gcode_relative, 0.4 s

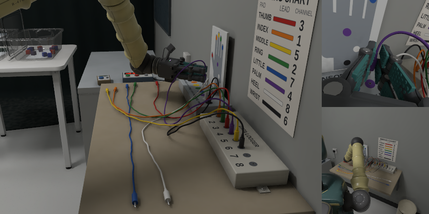R 938 -140 915, 54 -84 -6, -84 -54 -5, 10. Base. Camera 241 -920 1219, 52 76 -38, 83 -56 0

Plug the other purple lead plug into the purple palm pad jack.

G91 G1 X0.3 Y-0.8 Z-11.4 A-3.2 B0.3 C0.8 S0.0
